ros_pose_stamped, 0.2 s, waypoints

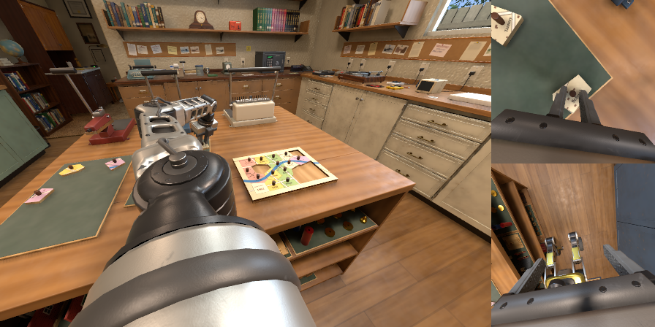R 305 -153 331, 0 0 -100, 0 -100 0, 110. L 87 827 33, -19 32 -93, 86 51 0, 24. Base. Head 72 35. Camera 67 84 404, 25 78 -57, 95 -31 0
right_pose: {position: {x: 0.3055, y: -0.1530, z: 0.3312}, orientation: {x: 1.000, y: 0.000, z: 0.000, w: 0.000}}
right_gripper: {position: 0.1100}
left_pose: {position: {x: 0.0872, y: 0.8266, z: 0.0330}, orientation: {x: -0.489, y: -0.852, z: -0.093, w: 0.165}}
left_gripper: {position: 0.0243}
base: {forward: 0.0000, left: 0.0000, turn_left: 0.000}
head: {pan: 1.259, tilt: 0.608}

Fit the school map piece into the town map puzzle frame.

left_pose: {position: {x: 0.0871, y: 0.8265, z: 0.0332}, orientation: {x: -0.491, y: -0.851, z: -0.093, w: 0.162}}
left_gripper: {position: 0.0003}
base: {forward: -0.0004, left: 0.0000, turn_left: 0.000}
head: {pan: 1.251, tilt: 0.611}
